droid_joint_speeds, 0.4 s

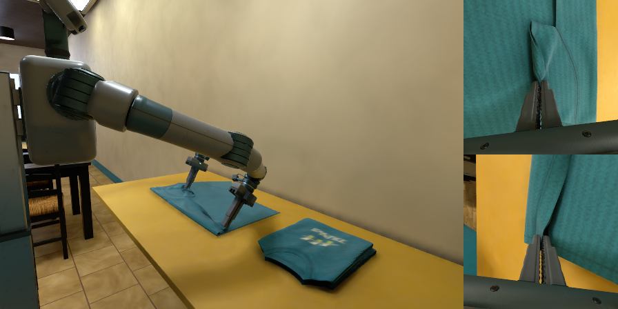R joints 69 27 -96 60 -76 100 -56, 546 -248 829, -64 1 -77, 77 -1 -64, 4. L joints 76 17 -108 41 -71 91 -68, 655 240 836, -46 0 -89, -89 0 46, 3. Torso joints 798. Base. Camera -56 -977 1293, 64 75 -18, 76 -64 3

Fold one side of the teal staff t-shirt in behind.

[0.00, -0.01, 0.00, -0.01, 0.00, 0.00, -0.01, 1.00, -0.01, -0.01, 0.00, -0.03, 0.00, 0.00, -0.01, 1.00, 0.000, 0.000, 0.000, 0.000]
